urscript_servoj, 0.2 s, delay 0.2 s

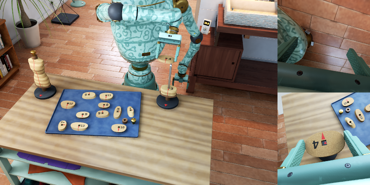R joints 121 2 -102 86 -143 121 72, 539 -17 1147, 53 -35 -77, -55 -84 0, 85. L joints 8 38 -103 55 -17 -22 100, 12 359 462, 0 0 -100, 47 88 0, 110. Torso joints 334. Base. Camera 1567 -459 1862, -73 21 -65, 28 96 0
servoj([2.1171, 0.0294, -1.7762, 1.5011, -2.4876, 2.1133, 1.2492]) # right
rq_move(57) # right
servoj([0.1340, 0.6654, -1.8034, 0.9682, -0.2991, -0.3897, 1.7378]) # left
rq_move(0) # left
set_torso([0.334])
set_base([0.000, 0.000, 0.0000])

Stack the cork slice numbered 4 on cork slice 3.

servoj([2.0905, -0.0531, -1.7783, 1.4136, -2.4929, 2.0961, 1.2567]) # right
rq_move(71) # right
servoj([0.1334, 0.6653, -1.8023, 0.9679, -0.3009, -0.3894, 1.7386]) # left
set_base([0.000, 0.000, 0.0002])
